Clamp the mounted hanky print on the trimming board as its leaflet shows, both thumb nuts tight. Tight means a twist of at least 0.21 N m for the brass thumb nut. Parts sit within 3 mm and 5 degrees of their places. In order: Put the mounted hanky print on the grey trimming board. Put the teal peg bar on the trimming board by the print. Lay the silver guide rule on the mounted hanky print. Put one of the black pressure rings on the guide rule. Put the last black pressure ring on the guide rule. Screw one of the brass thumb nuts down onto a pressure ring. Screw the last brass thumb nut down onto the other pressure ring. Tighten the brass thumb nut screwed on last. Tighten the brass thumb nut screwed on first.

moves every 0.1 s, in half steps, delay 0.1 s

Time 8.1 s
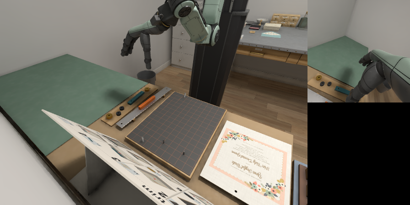C538 R478560402475597496423482561115t519487648i527625649m505626650r484626645e562552450

hold
B496500496
B485500485
B472501472
B461501460
R503494510 B453502454
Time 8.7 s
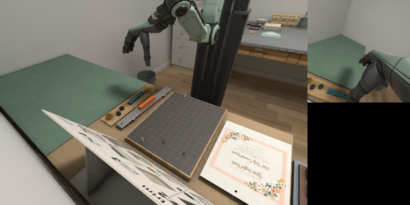C538 R477561415475597499427482566115t519487648i527625649m505626650r484626645e564552456

R502498506 B450502450
B453502453
B461502460
B471501471
B485500487
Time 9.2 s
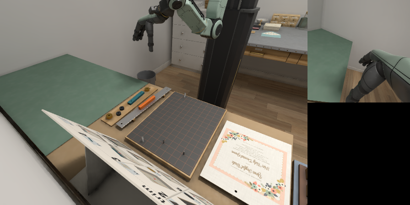C538 R483560455474597502439482578115t519487648i527625649m505626650r484626645e574553480

R499502492 B497500493
B505500486
B509500473
R498500502 B513500461
R498500506 B516500451
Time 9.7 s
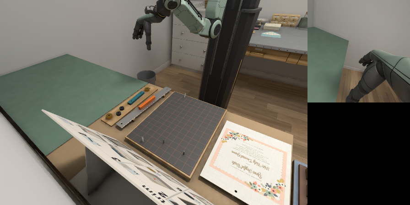C538 R479561461475597504445482581115t519487648i527625649m505626650r484626645e574552483

R498500504 B518499444
B518499442
B518499445
B517499449
B514500456
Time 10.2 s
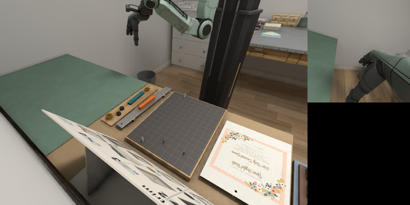C538 R464561483476597509463482591115t519487648i527625649m505626650r484626645e562552484

B511500468
B507500480
R502498498
hold
R502498498
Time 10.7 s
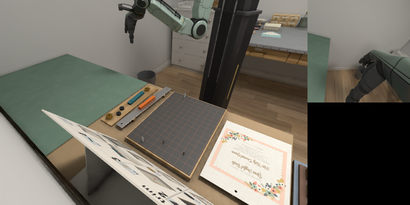C538 R459560492477597511471482594115t519487648i527625649m505626650r484626645e556552485

hold
hold
hold
hold
R502500500
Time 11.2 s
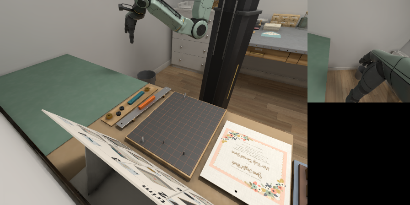C538 R459560492477597511471482594115t519487648i527625649m505626650r484626645e556552485

hold
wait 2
Ri501500500r500496501
Ri502500500m501500500r499473499
Ri503500500m502500500r501432476
Rm503500500r503429446
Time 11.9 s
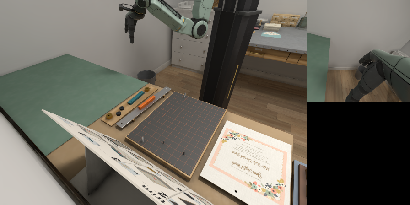C538 R460560491477597511471482594115t519487648i528625649m505626650r484619646e556552485

Rr504454438
Rr502487457
Rr500501485
Rr500500495
R502500496500498500500
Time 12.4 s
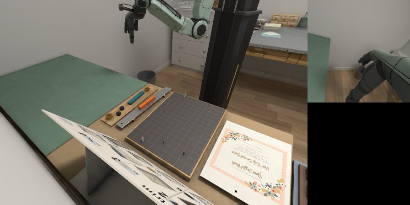C538 R460560492477597511471482594115t519487647i530625649m508626650r486549582e556552485

R509500485500494500500
R518500465500490500500
R532498440502482500500
R543498421502474500500
R550498411500470500500
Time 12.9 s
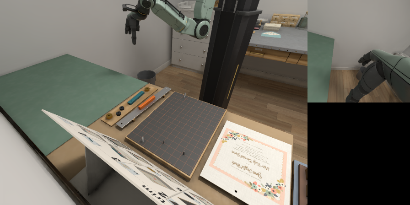C538 R464560484476597510463481591115t519487647i530625649m508626650r487548580e560553485

R550498405498468500500
R550498405498468502500
R550498405496468502500
R550498405496466500500
R550496405496466500500
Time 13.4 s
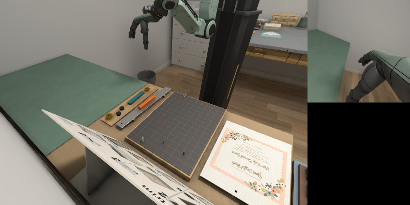C538 R477560458472596503439480576115t519487647i530625649m508626650r487548580e569554488

R550496407494468502500
R548498407494468502500
R548498405494466500500
R548498405492466497500
R548498405492466497500
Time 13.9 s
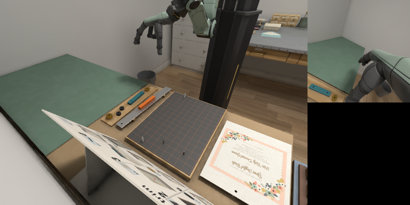C538 R491559432471595492419480555115t519487647i530625649m508626650r487548580e571554488

R548498405494466498500
R548496405496466496500
R548496403498466494500
R548498403499466492500
R546496403501466492500
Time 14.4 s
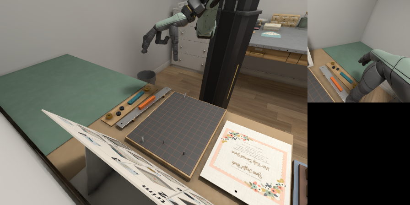C538 R505558405478596481405484527115t519487647i530625649m508626650r487548580e569553482

R546496403501466492500
R546496403503466492500
R546496403503466492500
R548496401505466492500
R548498401505466492500
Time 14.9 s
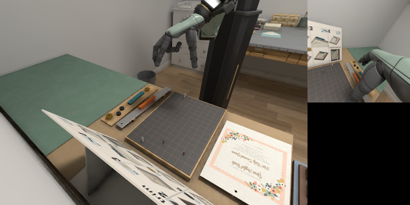C538 R518557379491597479401490496115t519487647i530625649m508626650r487548580e567551468

R546496401507466492500
R546496401507466492500
R547496399508466493500
R546498401508466493500
R549496399508466493500
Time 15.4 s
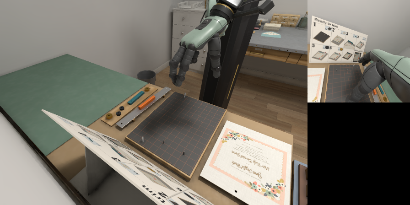C538 R532557352503599487406498465115t519487647i530625649m508626650r487548580e566544448

R549498399510466493500
R546498401512466493500
R544498405513468491500
R542498409513472491500
R535498420510476493500
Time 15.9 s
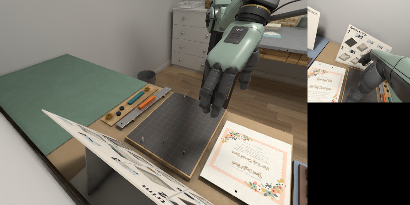C538 R547557323513599504424512436115t519487647i530625649m508626650r487548580e566527421

R531500430508478495500
R528502438508480495500
R525500448508482495500
R521500455508486495500
R517502459508488497500
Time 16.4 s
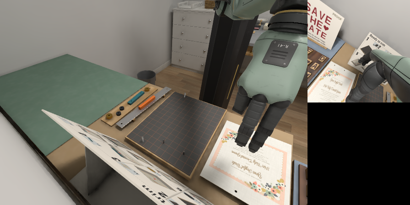C538 R555558308516597516437523425115t519487647i530625649m508626650r487548580e566512408

R514502465506490496500
R510502475504494496500
R503502486500496498500
hold
R498502500
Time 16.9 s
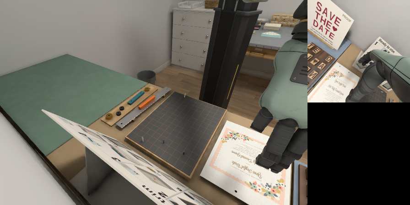C538 R558559300517595524445530422115t519487647i530625649m508626650r487548580e567495399

hold
hold
hold
R500502500
R500510500e500508498
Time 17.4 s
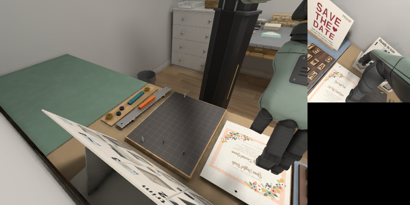C538 R558559300517596523445529422115t519487647i530625649m508626650r487548580e566496399

R500524500e500522498
R500538500e500532498
R500546500e500534498
R500540500e500534498
R500534502e500534498
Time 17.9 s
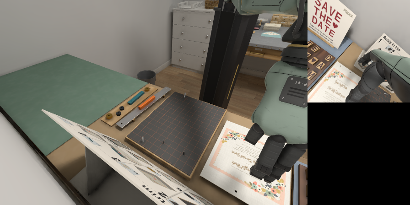C538 R558568300517596524445529422115t519487647i530625649m508626650r487548580e566502399

R500528502500500500500e500532498
R500534502e500534498
R498534500e500536498
R498534500e500538498
R500536500e500538498
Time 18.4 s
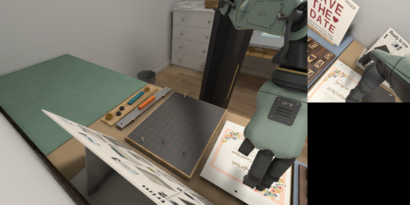C538 R558578300517596524445529422115t519487647i530625649m508626650r487548580e566513399

R500536500e500538500
R500538500e500538500
R500538500e500538500
R500538500e500538500
R500538500e500540500
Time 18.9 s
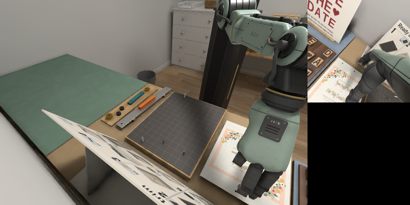C538 R558588300517596524445529422115t519487647i530625649m508626650r487548580e566522399

R500538502e500540500
R500536502e500538500
R500534500e500536500
R500528500e500538498
R500516500e500528500
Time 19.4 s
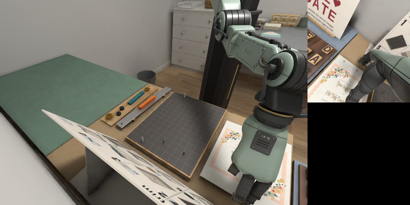C538 R558598300517596524445529422115t519487647i530625649m508626650r487548580e566532399

Re500512500
hold
hold
hold
R500508500
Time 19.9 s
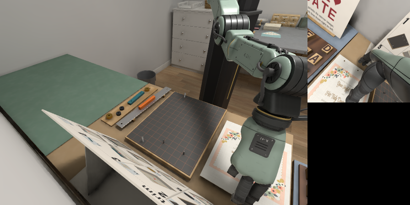C538 R558599300517596524445529422115t519487647i530625649m508626650r487548580e566536399

R502514500
R502524502
R504532504
R509532513
R515524519
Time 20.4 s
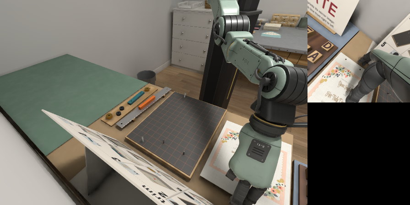C538 R559605301517596524445529422115t519487647i530625649m508626650r487548580e567536399

R522512527500500502500
R528504536
R529500540
R527498542
R527498542
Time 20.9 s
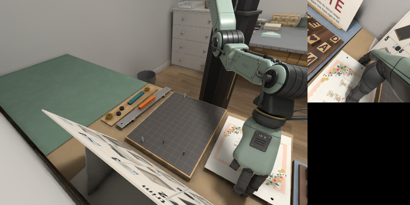C538 R566607309516596523444528422115t519487647i530625649m508626650r487548580e570551407

R527498540
R527498540
R527498540
R528498538
R524498534
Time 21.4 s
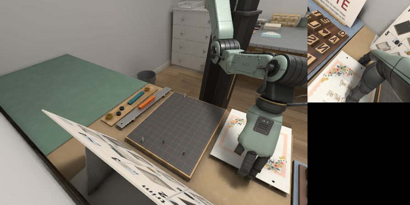C538 R573606320516596523444528422115t519487647i530625649m508626650r487548580e574562416

R516498525
R511500515
R506500506
R502500502
hold
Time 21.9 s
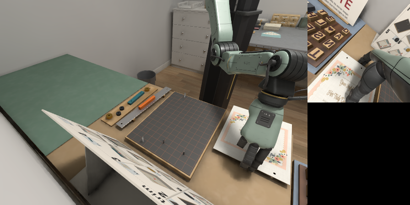C538 R577606325516596524444529422115t519487647i530625649m508626650r487548580e576566421

hold
R498492500498500500500
R498482498494500504500
R502468502489500509500
R509460513483500513500t500502501i500496501m500498500
R520458527477500517500t500505501i500492501m500495500
